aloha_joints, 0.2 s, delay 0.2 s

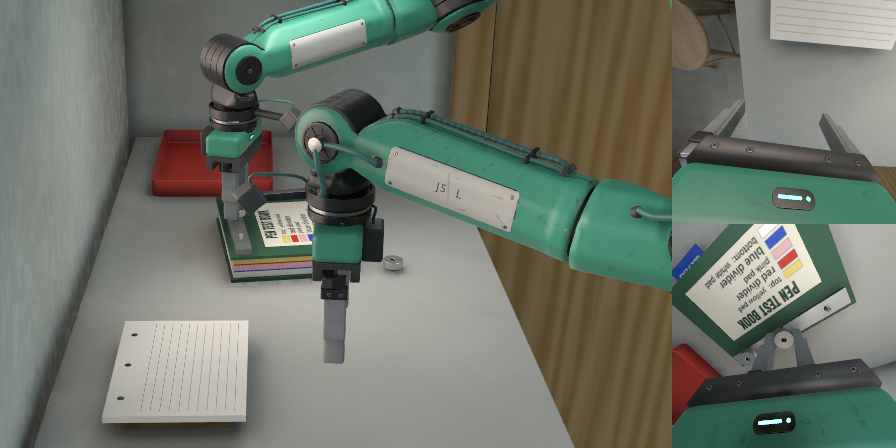R joints 56 9 -66 52 52 -83 -131, 701 -81 68, 0 -1 -100, 18 98 -1, 27. L joints 23 43 -29 99 48 -99 28, 540 357 122, 0 0 -100, 0 -100 0, 110. Torso joints 829. Base. Camera 509 1388 668, 3 -92 -39, -100 -4 3
[0.403, 0.746, -0.504, 1.733, 0.840, -1.721, 0.484, 1.00, 0.969, 0.157, -1.144, 0.914, 0.911, -1.442, -2.283, 0.24, 0.829, 0.000, 0.000, 0.000]

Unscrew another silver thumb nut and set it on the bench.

[0.403, 0.746, -0.503, 1.733, 0.840, -1.720, 0.484, 1.00, 0.989, 0.172, -1.189, 0.928, 0.954, -1.425, -2.682, 0.21, 0.829, 0.000, 0.000, 0.000]
